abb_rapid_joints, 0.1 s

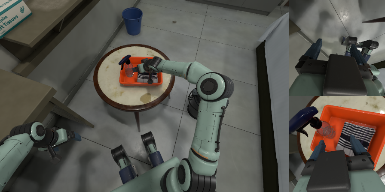R joints 28 29 35 89 118 -19 -145, 567 -234 614, 65 12 -75, 4 -99 -12, 83. L joints -3 -4 -5 118 -24 53 8, 281 265 645, 0 0 -100, 0 -100 0, 94. Torso joints 13. Camera 62 -27 1270, 41 -19 -89, -42 -91 0
T_ROB_R: MoveAbsJ [28.0,29.0,35.1,88.8,118.3,-19.0,-145.0], vmax, fine, tool0;
T_ROB_R: g_MoveTo 83.0;
T_ROB_L: MoveAbsJ [-2.9,-4.1,-5.0,118.1,-24.4,53.0,8.0], vmax, fine, tool0;
T_ROB_L: g_MoveTo 94.0;
Set_torso [12.6];

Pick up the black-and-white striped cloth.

T_ROB_R: MoveAbsJ [25.4,32.7,36.1,79.8,123.7,-34.9,-145.8], vmax, fine, tool0;
